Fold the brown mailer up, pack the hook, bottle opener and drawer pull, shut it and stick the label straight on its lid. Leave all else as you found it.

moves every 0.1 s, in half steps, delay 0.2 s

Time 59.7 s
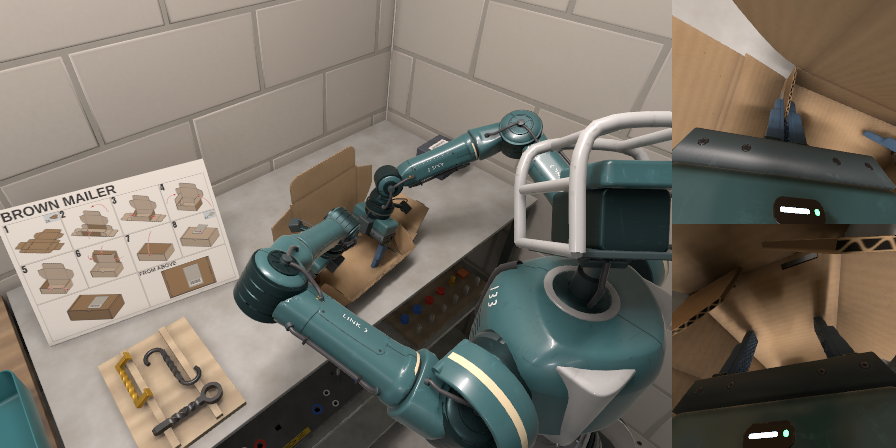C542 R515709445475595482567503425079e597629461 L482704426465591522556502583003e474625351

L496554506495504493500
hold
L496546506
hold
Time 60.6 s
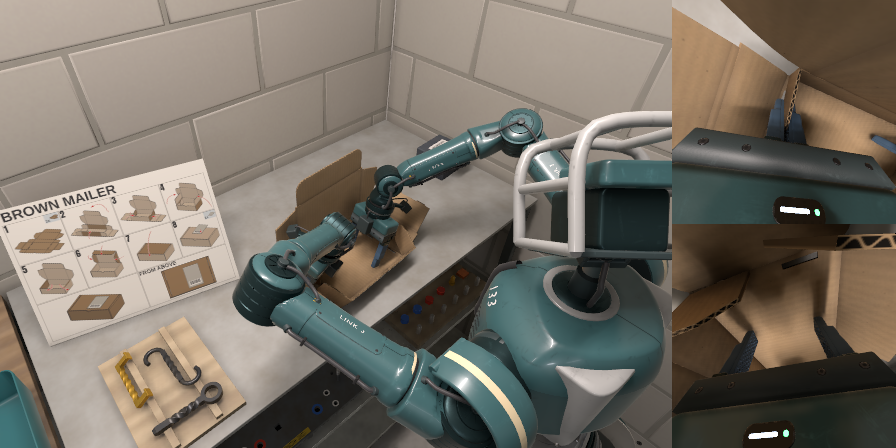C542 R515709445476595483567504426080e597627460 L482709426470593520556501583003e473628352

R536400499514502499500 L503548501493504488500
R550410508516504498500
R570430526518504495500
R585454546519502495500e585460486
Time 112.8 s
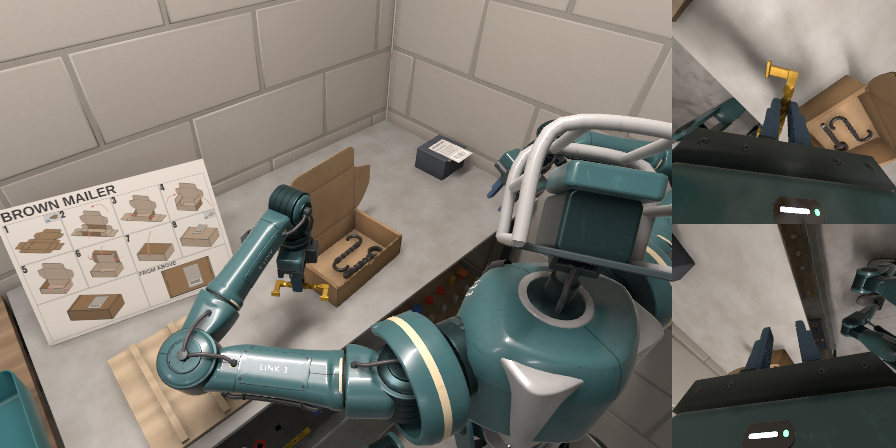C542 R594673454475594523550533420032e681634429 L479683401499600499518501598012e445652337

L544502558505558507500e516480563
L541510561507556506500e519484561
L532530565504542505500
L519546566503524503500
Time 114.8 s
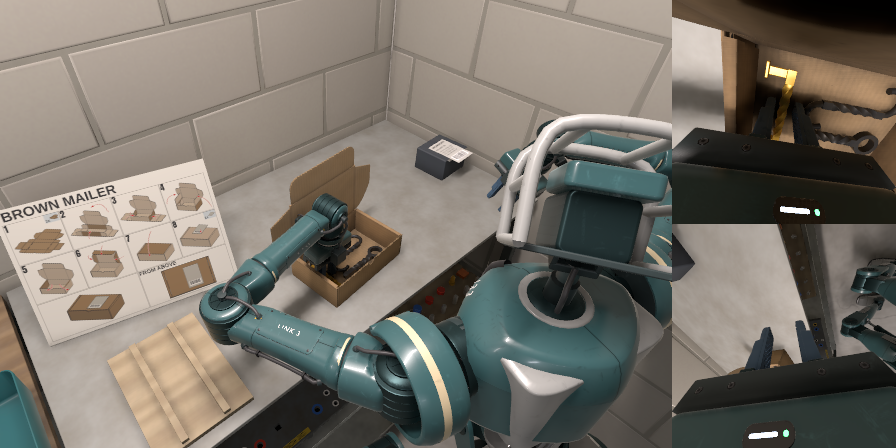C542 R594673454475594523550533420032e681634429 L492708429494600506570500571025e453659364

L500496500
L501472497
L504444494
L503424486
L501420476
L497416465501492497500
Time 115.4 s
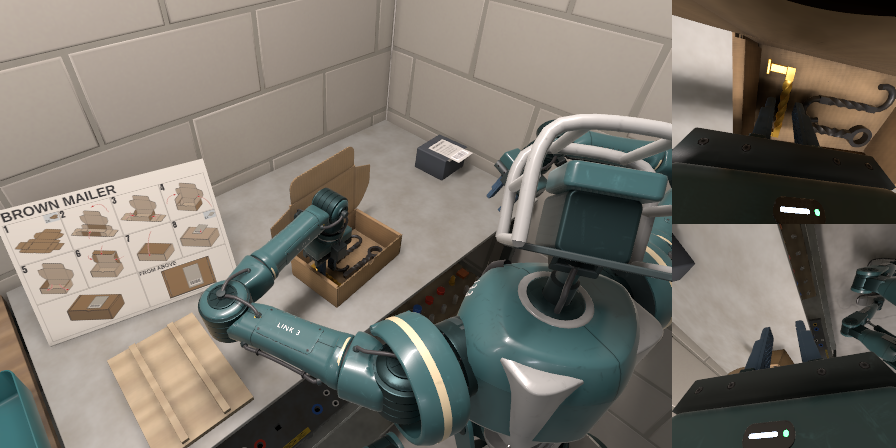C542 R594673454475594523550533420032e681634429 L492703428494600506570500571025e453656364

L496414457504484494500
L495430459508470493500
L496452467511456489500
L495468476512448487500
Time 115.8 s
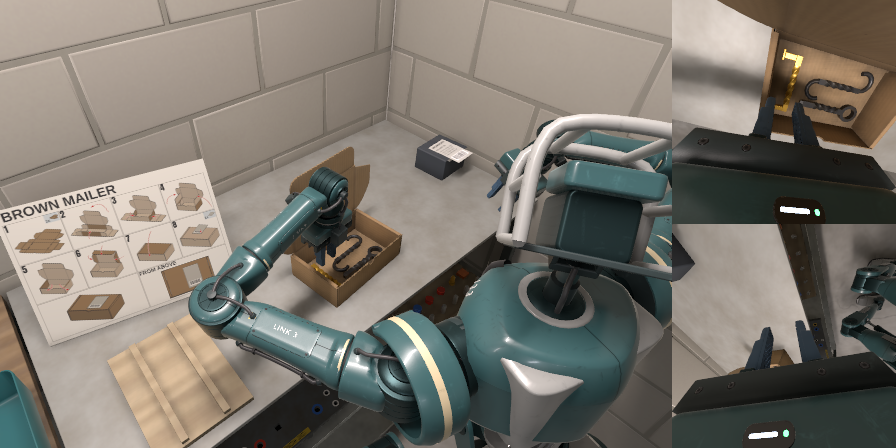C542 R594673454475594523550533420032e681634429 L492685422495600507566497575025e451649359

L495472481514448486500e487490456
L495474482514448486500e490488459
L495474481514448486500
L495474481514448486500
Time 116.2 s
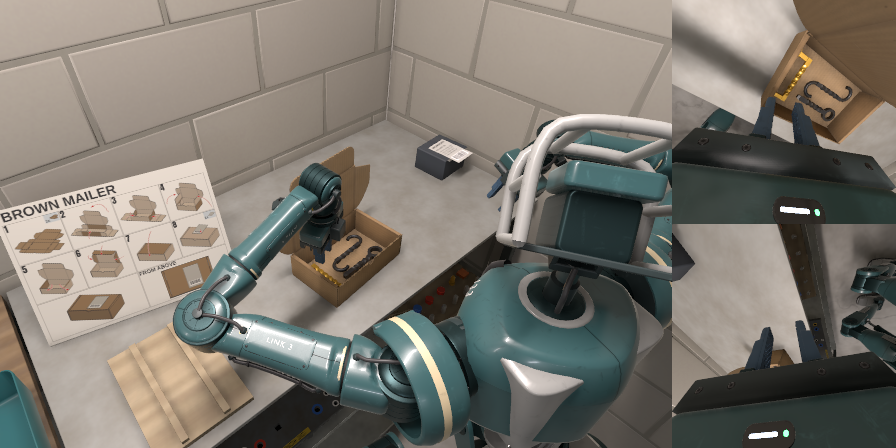C542 R594673454475594523550533420032e681634429 L491676416500599517536485592025e448647350

L495474481514448486500
L493474481514448486500
L493476483512452487500
L496484489507470491500
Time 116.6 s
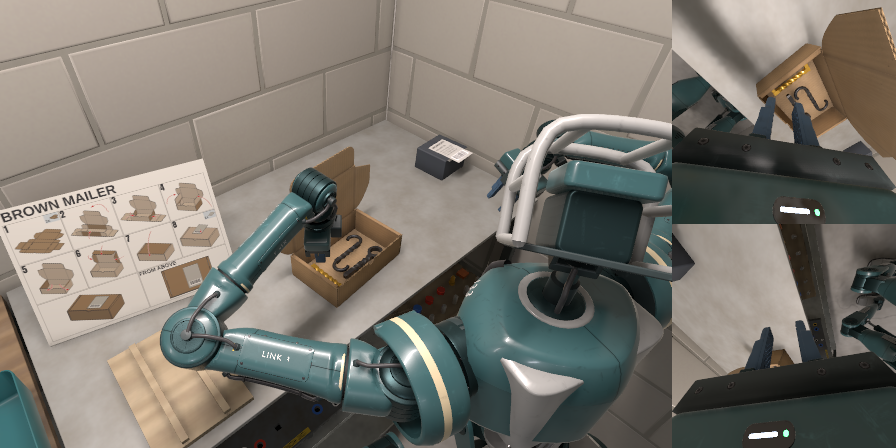C542 R594673454475594523550533420032e681634429 L490671412501596527497473596025e446646341

hold
hold
hold
B499499505
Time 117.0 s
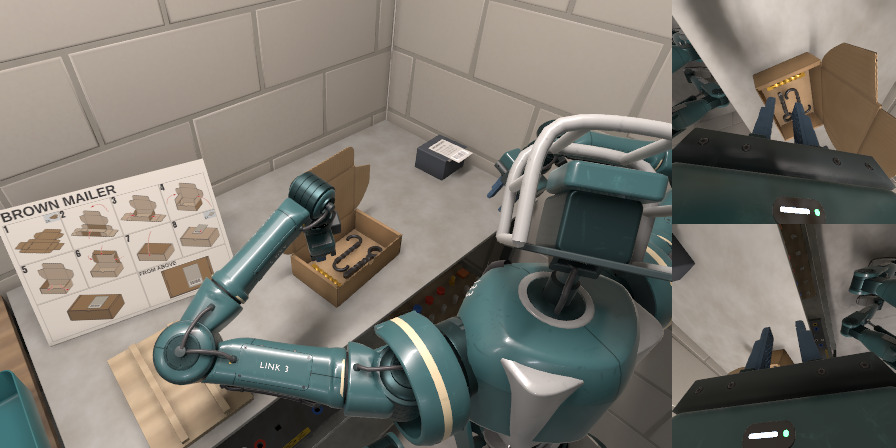C542 R594673454475594523550533420032e681634429 L488667409500594534473468591025e446645337

B496496517
B491493535
B487490551
B485487561
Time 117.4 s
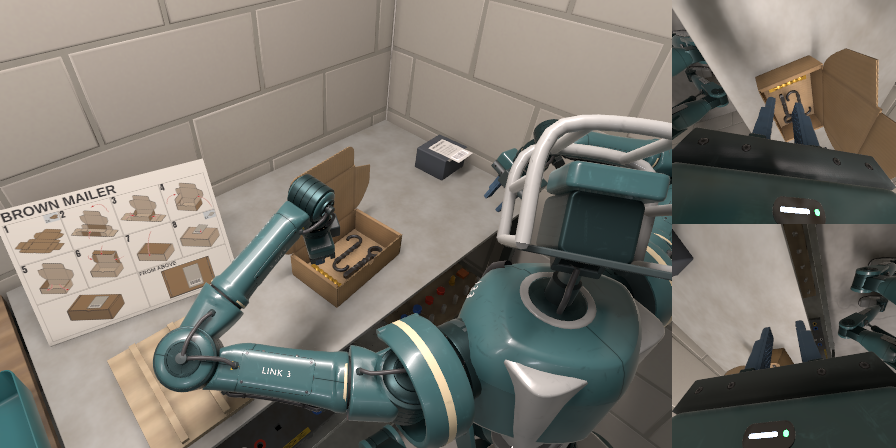C542 R591673454475594522553533422032e680634431 L488668406499594533471468590025e446645334

B484486564
B485487561
B487490551
B491493536
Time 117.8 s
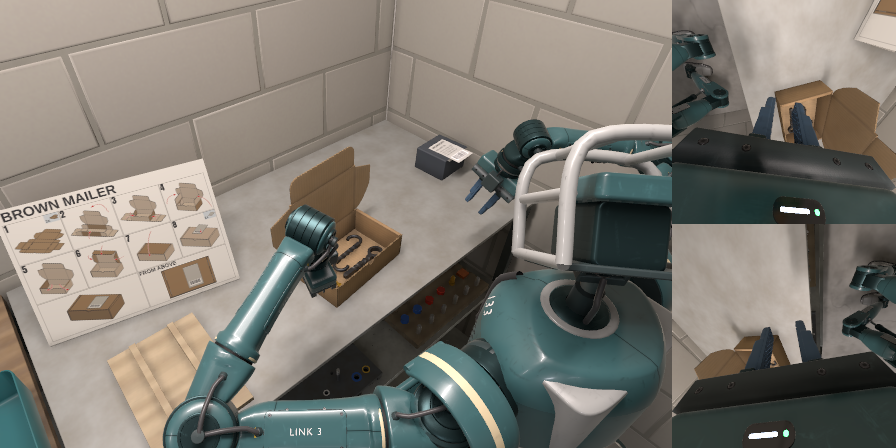C542 R579673451471594517566533432032e671634443 L486667385493594533455468583025e457646309

B496496517
hold
hold
hold
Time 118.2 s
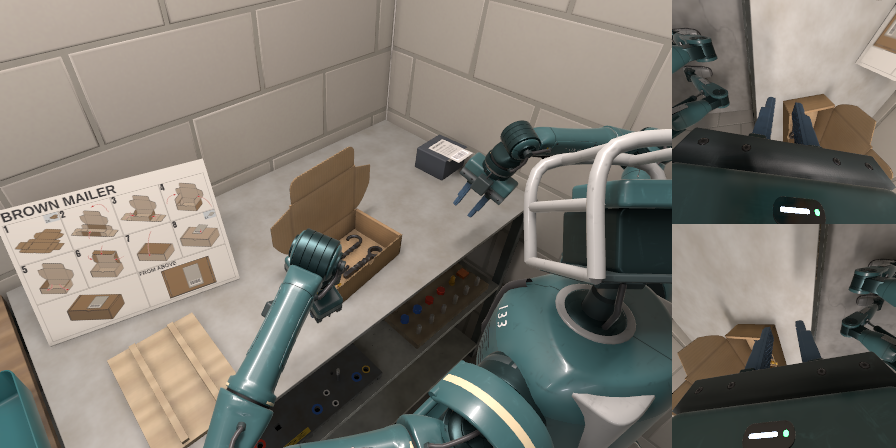C542 R573673449470594515572533438032e664634450 L486667375490594532448468579025e466646293

hold
hold
R473486513497502499468 L479488540503490490507
R444470528494502500500 L458476581508482482500
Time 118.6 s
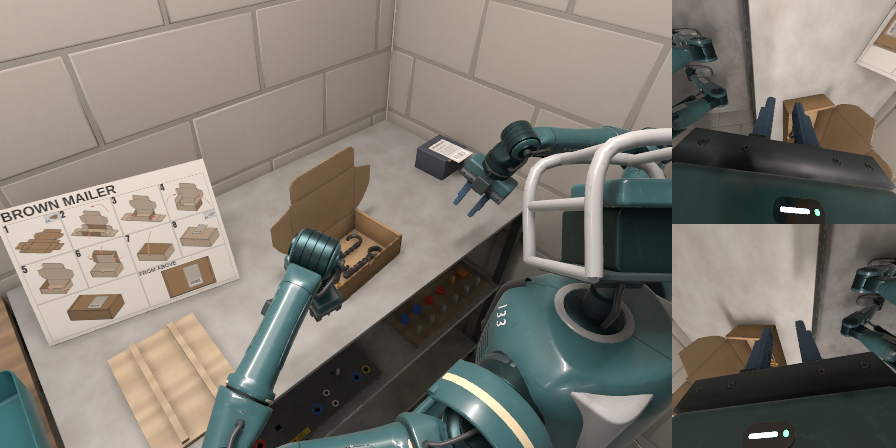C542 R573673449470594515571533438032e664634450 L486667375490594532448468579025e466646293

R430464536494504500500 L447474602510478477500
R431464533494504500500 L449474599510478477500
R432462531494504500500 L450472597508480477500
R433464532492504501500e431468505 L448474598507484480500
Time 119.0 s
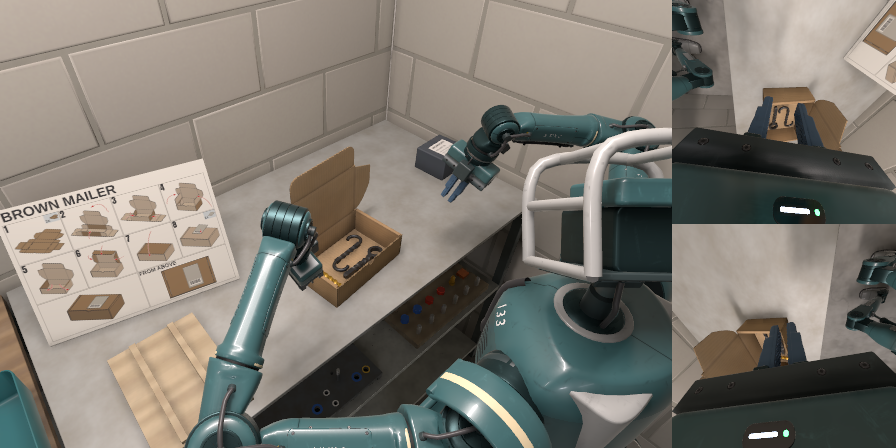C542 R562667454470595512570530435006e655629453 L478663391499593536435472571032e464645303

R434464534494504500500 L449482591504494483500
R434462534494502500500 L451490579503502486500
R433462532494502500500 L454494574501506487500
R437466531494504500500 L456496569502508489500
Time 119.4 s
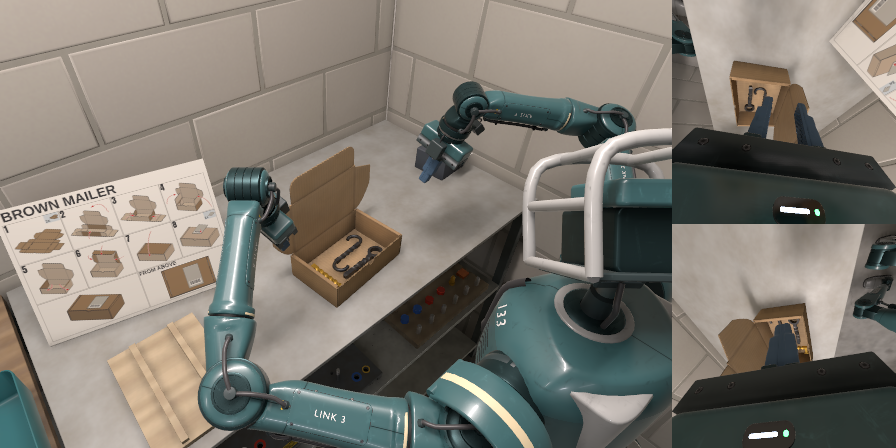C542 R546658462471595507569526432000e636621454 L466658412511591539426481565032e466643324

R460480520 L472498543502508493500
L489498515
L498498501501500502500
R502498499 L500498500
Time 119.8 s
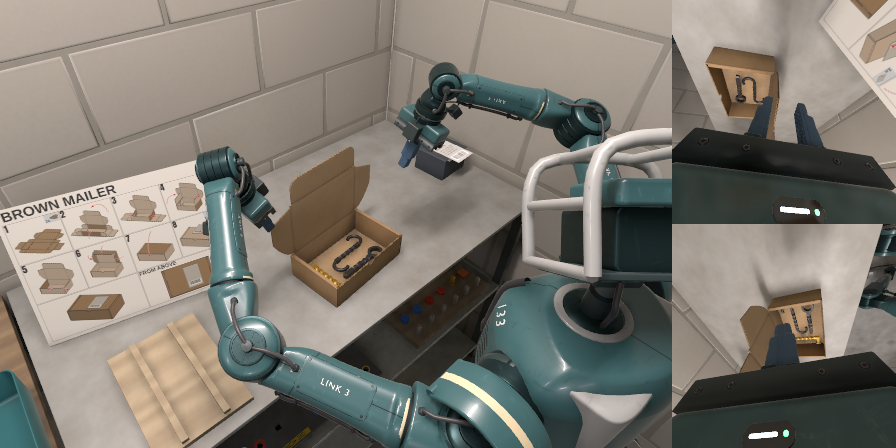C542 R537654466471596504567523430000e626619454 L460658421519590538428486569032e469642335

hold
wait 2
R501500502 L498500501
hold
hold
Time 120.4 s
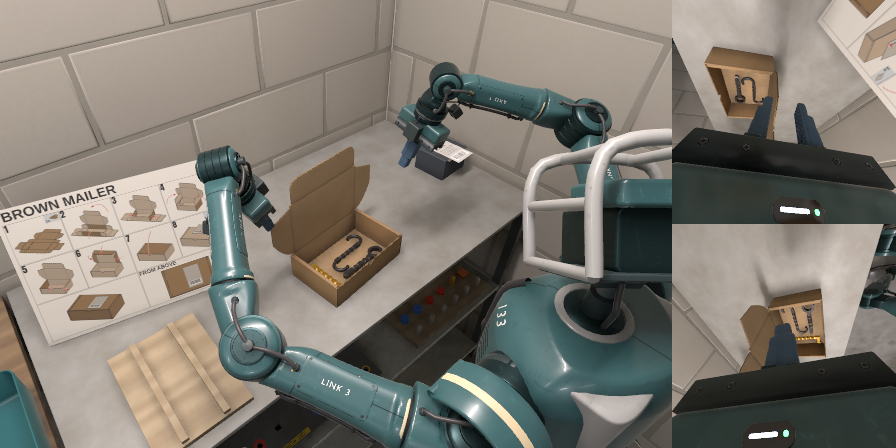C542 R537653466471596505567524430000e626619454 L460658421518590539428485568032e469641335

hold
L510518505494498500500
L518538508486498503500
L521550511482496503500
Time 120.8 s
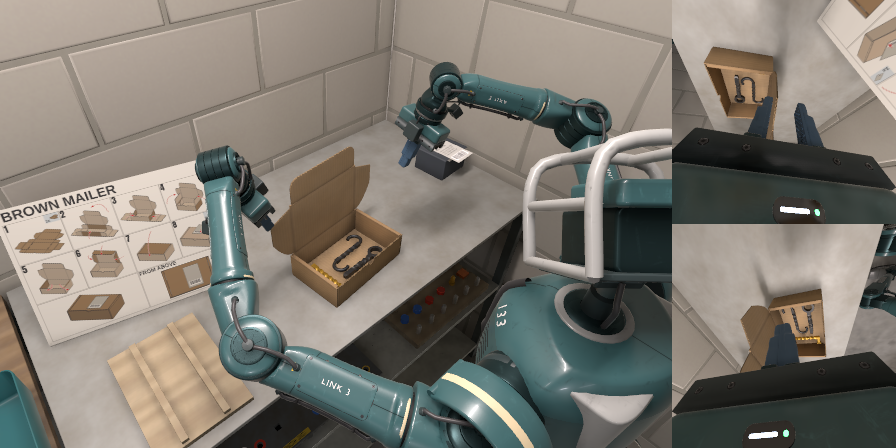C542 R537653466471596505567524430000e626619454 L460658421518590538428485568032e469641335

L518546508484496502500
L510528505490498502500
hold
hold
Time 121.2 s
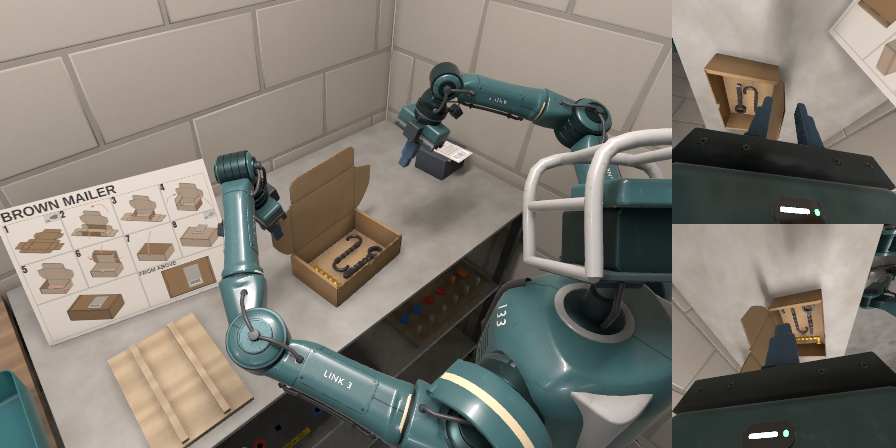C542 R538653466471596505567524430000e626619454 L464668423516595528427492568032e471643339

L500500500500500500468
hold
hold
hold
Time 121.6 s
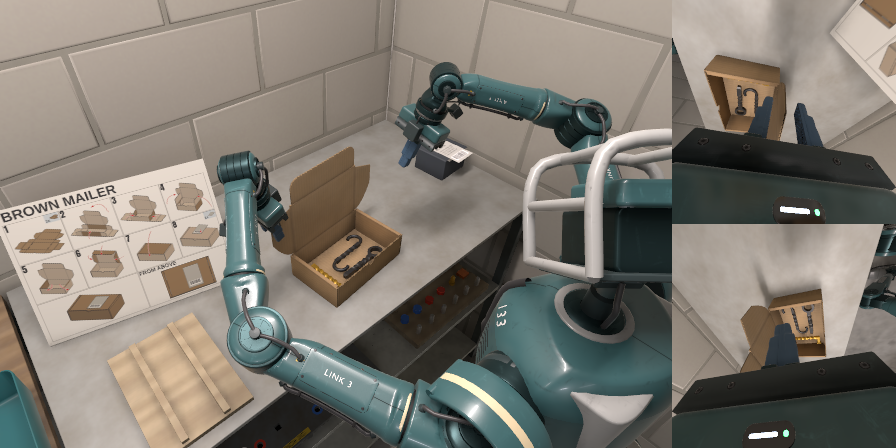C542 R537653466471596505567524430000e626619454 L464668424515595527427492568027e471643340

hold
hold
hold
hold
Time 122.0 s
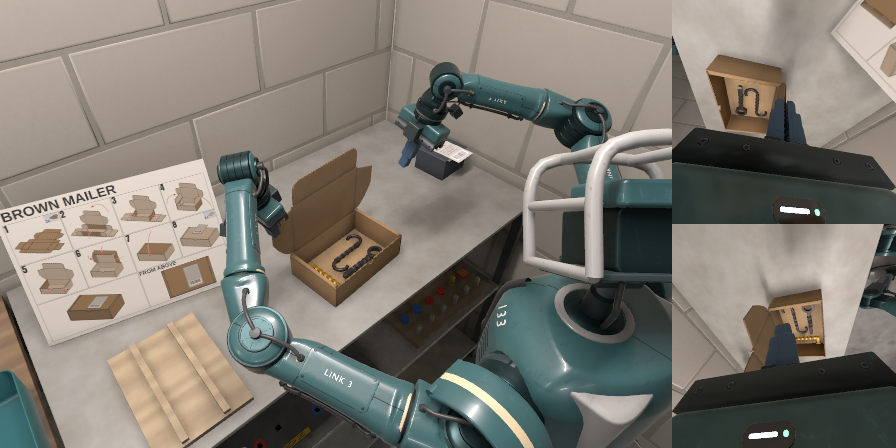C542 R538653466471596505567524430000e626619454 L465668423516595527427493568002e471643340

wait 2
L499500498503500503500
L511502489509500507500
R494496500499500498500 L524502478514498514500e477506440
R461478504495498493500 L528506474518500519500
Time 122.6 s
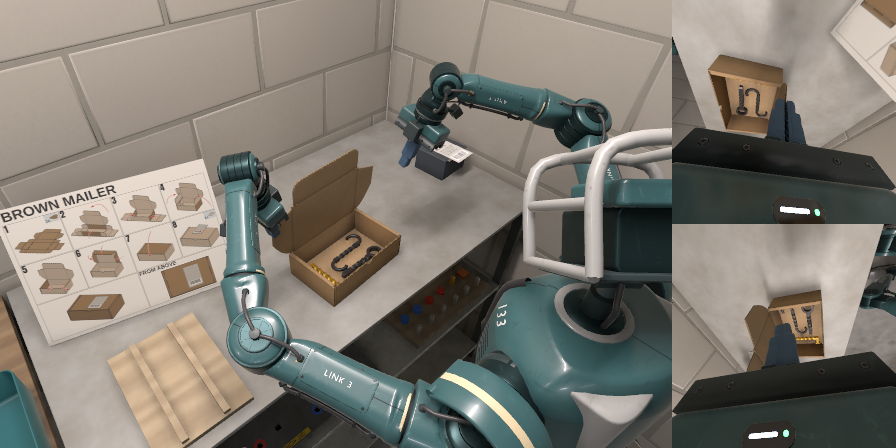C542 R538653466471596505567524430000e626619454 L465668423515595528427491568002e471643340

R427464505493494488500 L525506477521500522500
R410470479492494486500 L522510481522502524500
R415486452492496486500 L521510481521502522500
R439500436496498491500 L515506488511502513500
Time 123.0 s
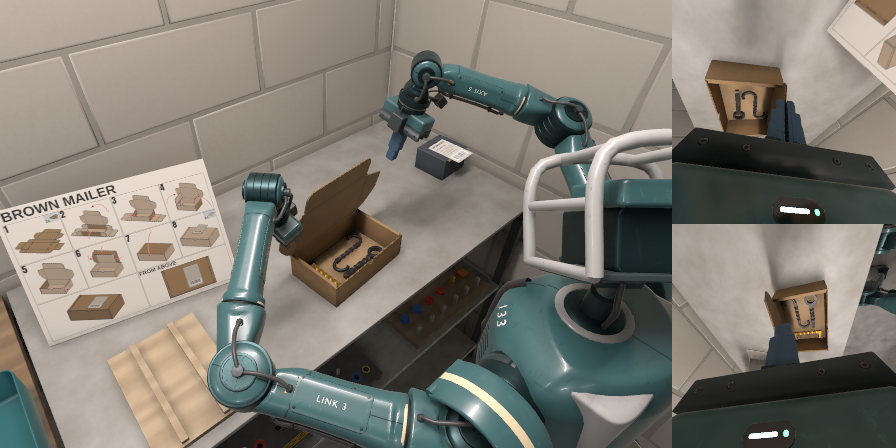C542 R527648467477597500570517431000e614617451 L470669418500591542429471564002e466645327

R465508437498500494500e468488478 L505502496503502503500
R496516446
R517524455501500502500
R525534465505500507500
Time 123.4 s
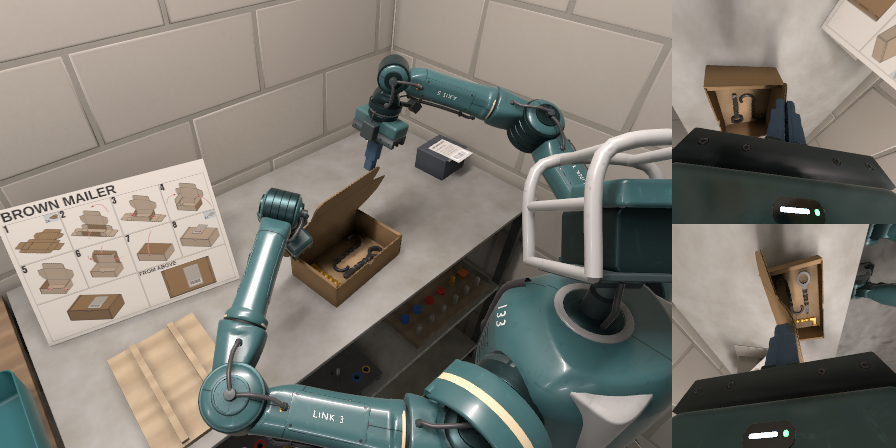C542 R516649454483599497572510431000e597615444 L472670416493587548433460562002e465647320

R524546473509502512500
R517556483515504516500 L501498502
R508562493519504521500
R497562503521504522500
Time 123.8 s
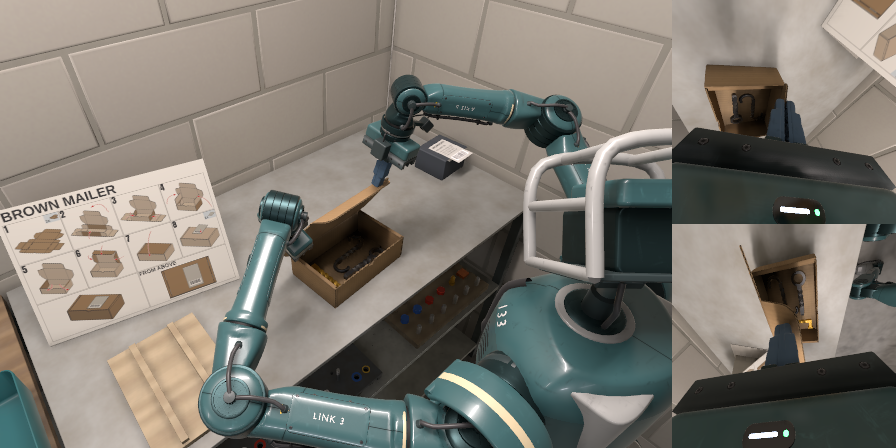C542 R521655447477597503570518431000e607614448 L472670416493587549433459563002e465648319

R491552510521504522500
R500502506512502515500
R515456505503500507532
R524442529497498503500
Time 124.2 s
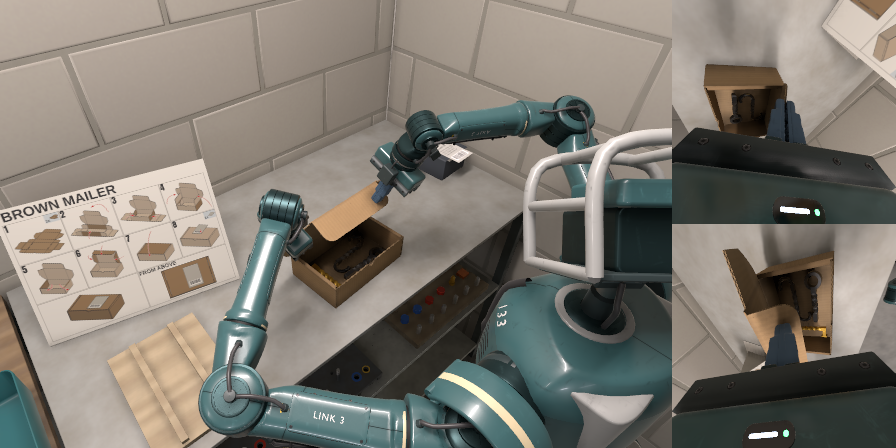C542 R521665447463591518564539434000e615616451 L472670416493587549433460562002e465647320

R527456558495494504500e537504507
R526488578491488505500 L500500500
R525516587490484508500
R525532591489484511500
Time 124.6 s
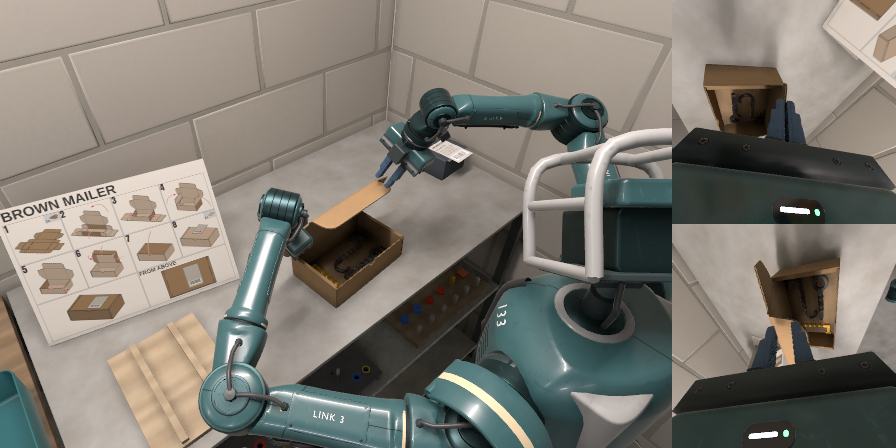C542 R526655455459590515564540435026e622616452 L472670417493587548433461562002e465647320

R524530585491486510500
R517520554494492507500
R505508519499496503500
hold
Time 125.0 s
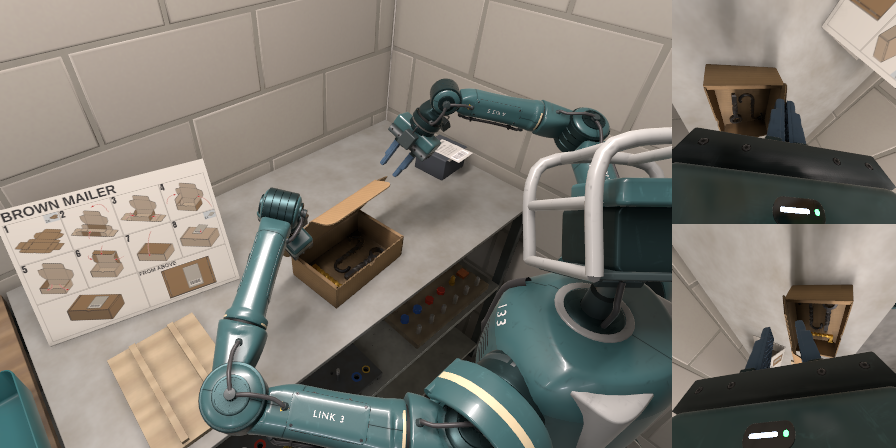C542 R531661473452588503569540439032e629626457 L472670416493587548433461562002e465647320

hold
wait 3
L502502499
hold
hold
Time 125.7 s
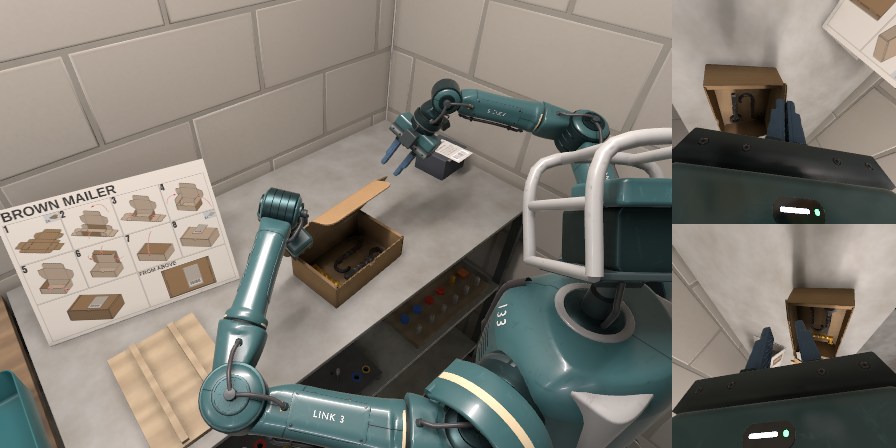C542 R531661474452587503569540440032e630627457 L472670416493587548433461562002e465647320

hold
R492518497498504501500
R485538495498508501500
R483548494498510501500
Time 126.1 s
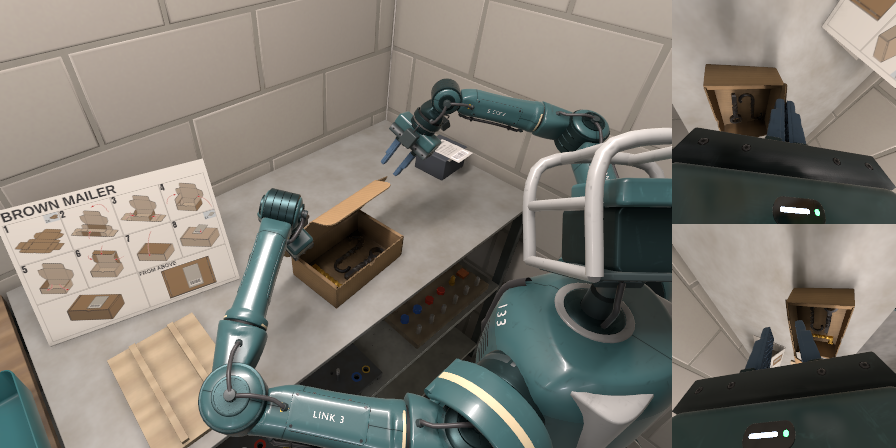C542 R531661474452587503569540440032e630627457 L472670416493587548433460562002e465647320

R484542493499508503468
R490528495499506503500
hold
hold
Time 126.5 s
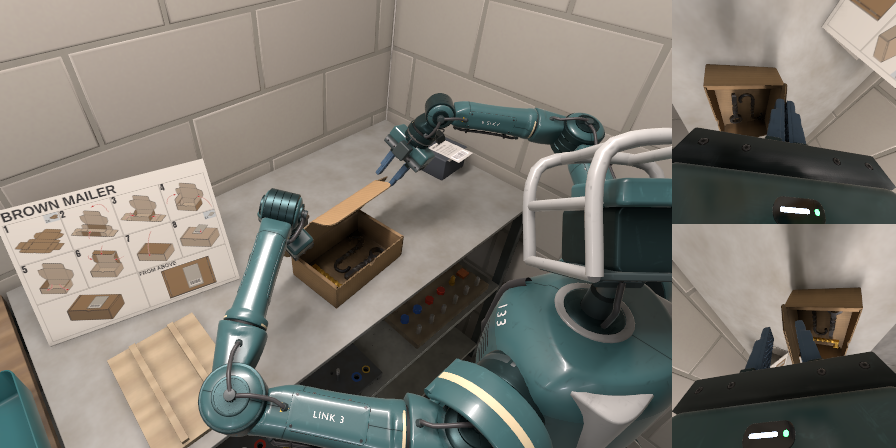C542 R527669472451587504565540435030e629630458 L472670416493587548433460562002e465647320

hold
hold
hold
hold
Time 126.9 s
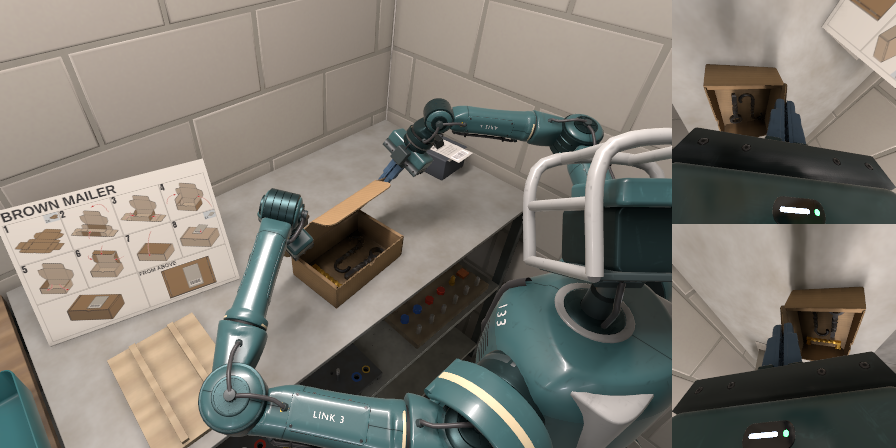C542 R527671472451587505564540434003e628630458 L472670416493587548433460562002e465647320

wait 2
R502500499500502500500 L502502499502496499500
R505502496493520505500e512494498 L506504498505480492500
R505504492486540508500 L511506496509462484500
R506504487480550510500 L516508496512452480500
R505504485480552510500 L516506498512450480500
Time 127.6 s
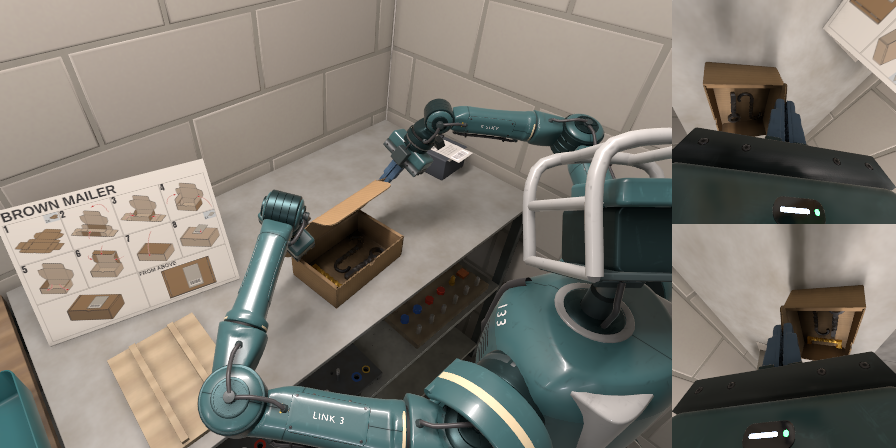C542 R527671472450586506560539430002e629630458 L473670416492587549428461557002e465647319

R502504484483552511500e510484494 L516506498510450481500
R501502485482552509500e505478492 L517506500510450481500
R498502484482552509500 L518504502510448481500
R495500482482552509500 L517504504508448482500
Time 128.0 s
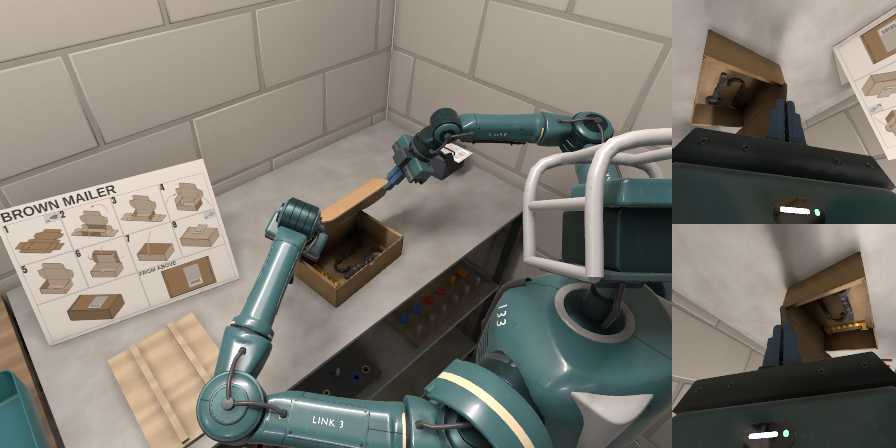C542 R529672469448584513527531409002e633628457 L476671415485584552408468525002e464648317

R495500482485552510500 L517504506508448482500
R495500481485552510500 L517504506509446484500
R493500481485554512500 L517504506509446486500
R491502482488554513500 L518504508510446487500
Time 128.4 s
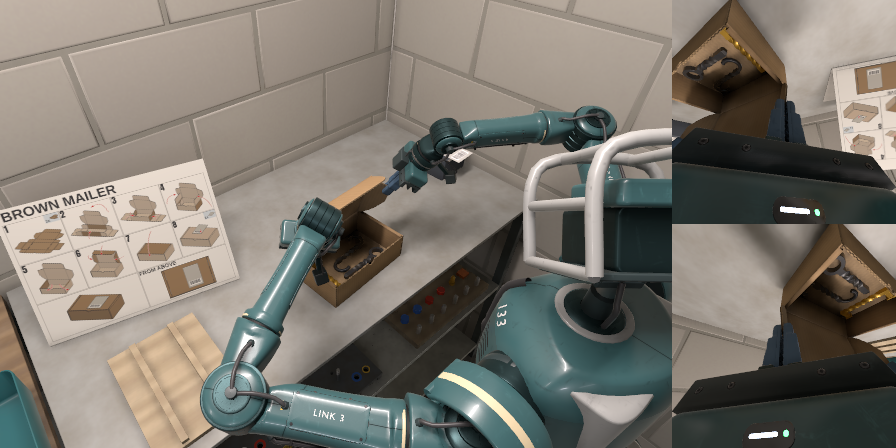C542 R528673465450583524485518403002e630623456 L480672416475583550403482482002e465648323

R491500482488554513500e472474487 L516504509512446487500
R489500483488554513500 L515504511512446487500
R489500483488554513500 L513504512512446487500
R490502485491550516500 L513506510513448490500
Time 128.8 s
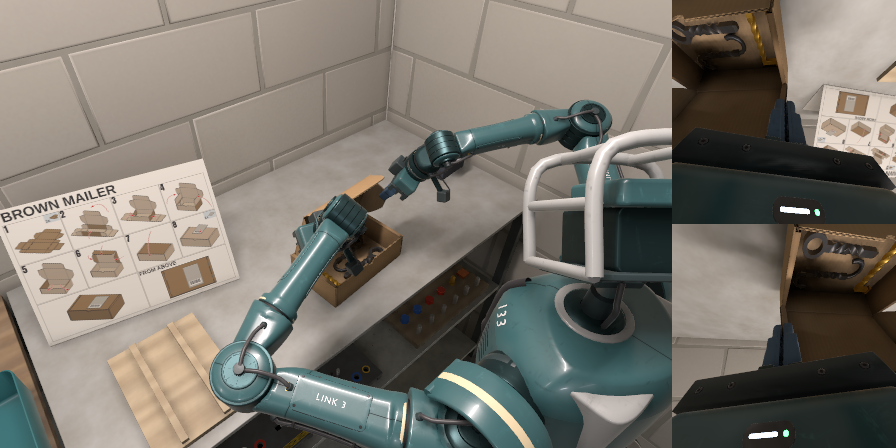C542 R527673461453582533452508413002e626619454 L484672417465582546414491450002e467648329

R501514485507534523500 L514518499522464507500
R515526483522516530500 L516530485530482521500
R523534482530506533500 L515538479533494530500e495522487
R522536485530504533500e501526514 L514542480531498531500
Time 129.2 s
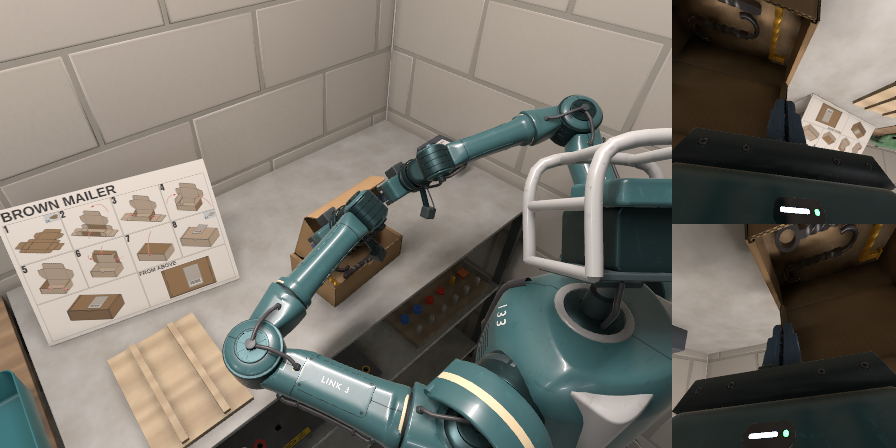C542 R525674457457578545426498432002e620616452 L488674419453578543434502425003e469648337

R518540486530502533500e488536518 L512544480531498531500
R515538488527502530522e477544518 L511542483528496528500e504512509
R510526494516502519500e483534511 L506530487517496517500e504500509
R505510496 L502514495506498504500e502496506
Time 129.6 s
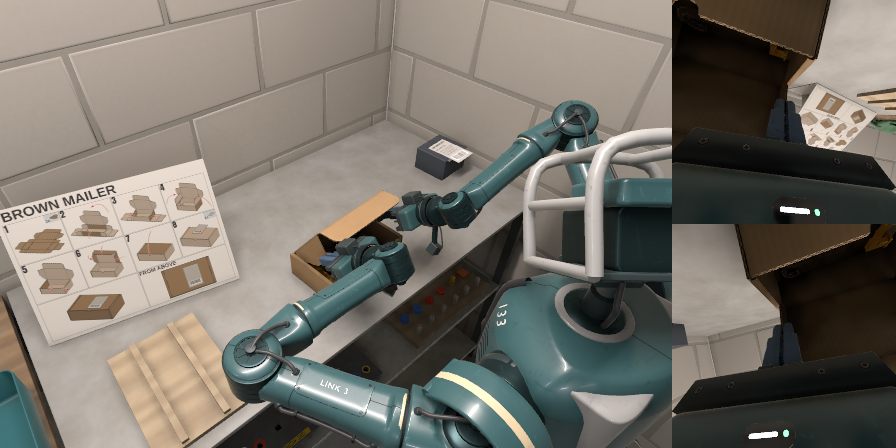C542 R528682453441552561426495433002e620622455 L491681416437552558434505425003e468653335

L501504497499500498500
R501502497500500500500
hold
R502500499
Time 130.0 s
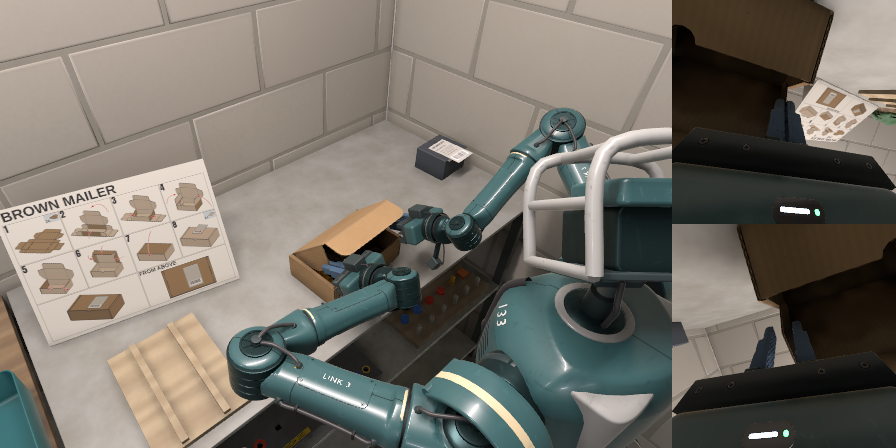C542 R530684453437542565426494433024e618626456 L492684415432540562435507424002e469653337

R511494489499498498500
R522486479501498497500
R528482474503498497500
R531482479502494495500
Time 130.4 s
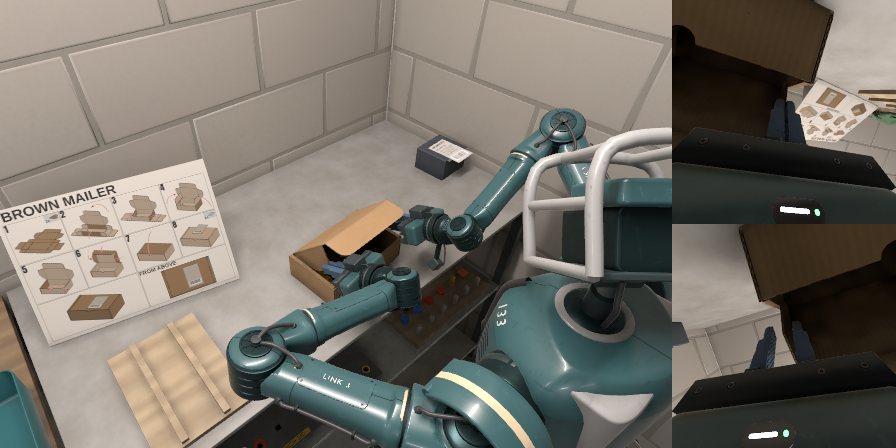C542 R531684452436542565427494432024e619626456 L492684415433541562435506424002e469653337

R540480504499480486500
R546476525497466475500e650506493
R533474524495458470500e644520489 L499504498
R513472510494454468500e597520486
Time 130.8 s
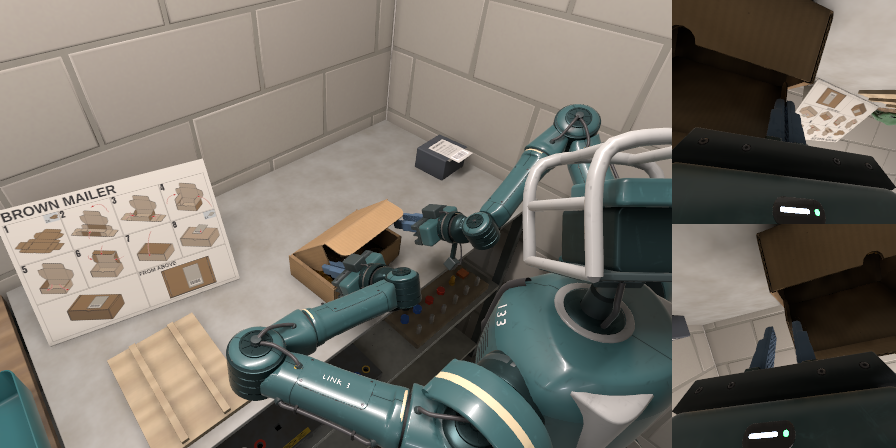C542 R538680449435545561431499427024e628623456 L492684415433541562435506425002e469653337

R498470501494452468500e556504485
R496472500494452468500e528486485
R496472500494454468500
R497472499494454468500
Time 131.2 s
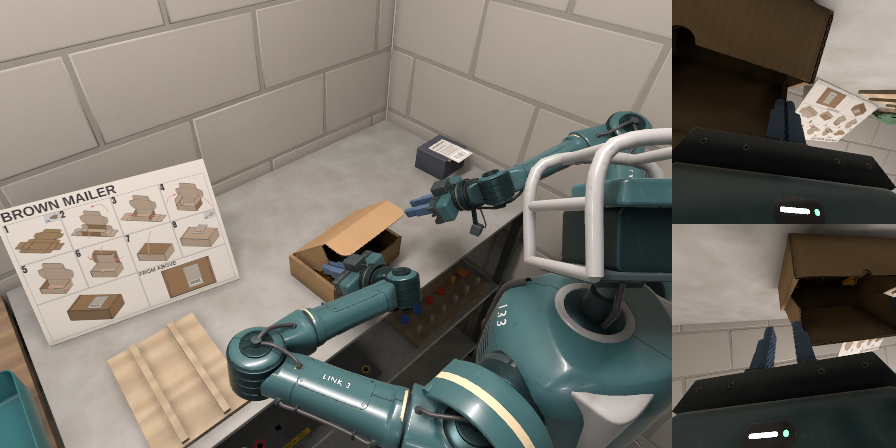C542 R542675452431562537459508409024e651626453 L492684415433541562435506425002e469653337

R499472496494454468500
R498474494493452466530
R490480491493452466500
R482486486494452468500
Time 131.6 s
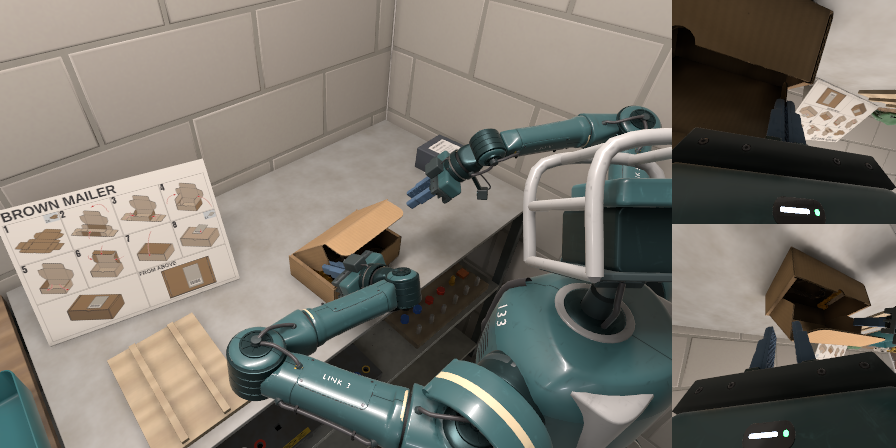C542 R541668452439578512492509401024e650622451 L492684415433541562435506425002e469653337

R474490478494454468500
R469492476494454468500
R465494477494454468500
R463494478494454468500
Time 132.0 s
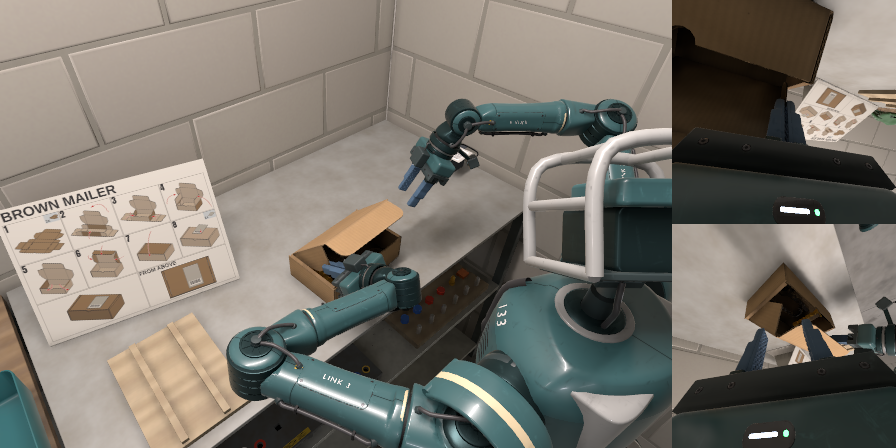C542 R538664449459591490528502404054e636619453 L492684415433540562435506424002e469653337

R457496472494454468500
R447500463495456470500
R434506453496462474500e368504453
R428514448496470480500
